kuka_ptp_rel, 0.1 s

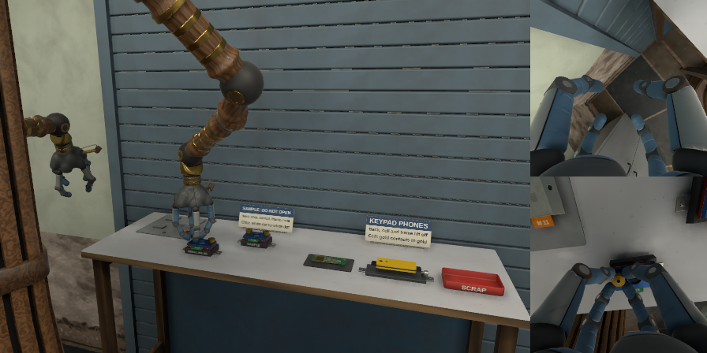R joints 22 51 -120 80 50 -60 -160, 500 3 54, 0 0 -100, -51 -86 0, 26, tips 0 -22 179, 23 0 179, 0 23 179, -22 0 179. L joints -9 -33 32 118 2 -66 98, 349 533 169, 30 34 -89, 43 -88 -19, 80, tips 0 50 179, 50 0 179, 0 -49 179, -50 0 178. Torso joints 705. Base. Camera -328 -1056 571, 73 65 -23, 66 -75 0

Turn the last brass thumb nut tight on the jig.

R: PTP_REL {A1 1.30, A2 -1.76, A3 1.77, A4 0.05, A5 -1.69, A6 -1.64, A7 8.08}
R: GRIP(17.8)
R: SET_thumb({thumb_x 0.0, thumb_y 2.0, thumb_z 0.0})
R: SET_index({index_x -1.4, index_y 0.0, index_z 0.0})
R: SET_middle({middle_x 0.0, middle_y -2.4, middle_z 0.0})
R: SET_ring({ring_x 1.7, ring_y 0.0, ring_z 0.0})
L: GRIP(80.5)
